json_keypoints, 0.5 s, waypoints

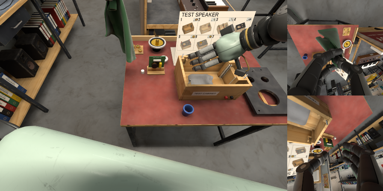R 524 -101 1076, 25 57 -78, -80 58 17, 39, tips 0 -29 145, 23 28 147, 0 28 147, -23 28 146. L 580 238 1238, 33 -15 -93, 93 20 30, 0, tips 0 4 143, 23 10 141, 0 -11 149, -23 5 142. Base. Camera 122 16 1404, 52 12 -85, 23 -97 0
{"right": {"points": [494.2, -169.2, 1169.5, 547.9, -118.1, 1070.6, 500.5, -83.5, 1080.6], "thumb": [0.0, -29.4, 144.9], "index": [23.0, 28.0, 146.5], "middle": [0.0, 27.8, 147.1], "ring": [-23.0, 27.5, 146.4]}, "left": {"points": [540.6, 256.3, 1349.7, 589.6, 240.0, 1240.9, 570.9, 236.0, 1234.9], "thumb": [0.0, 3.5, 143.3], "index": [23.0, 9.8, 141.2], "middle": [0.0, -11.5, 148.7], "ring": [-23.0, 4.8, 142.0]}, "base": [0.0, 0.0, 0.000]}

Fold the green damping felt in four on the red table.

{"right": {"points": [474.4, -167.4, 1151.0, 535.4, -98.1, 1068.8, 483.1, -70.1, 1075.1], "thumb": [0.0, -29.8, 145.0], "index": [23.0, 28.0, 146.2], "middle": [0.0, 27.7, 147.2], "ring": [-23.0, 27.9, 146.5]}, "left": {"points": [517.5, 247.9, 1347.0, 554.6, 227.1, 1234.3, 535.3, 223.3, 1230.4], "thumb": [0.0, -13.0, 133.3], "index": [23.0, 10.0, 140.9], "middle": [0.0, 6.4, 141.7], "ring": [-23.0, 5.0, 141.6]}, "base": [0.0, 0.0, -0.001]}
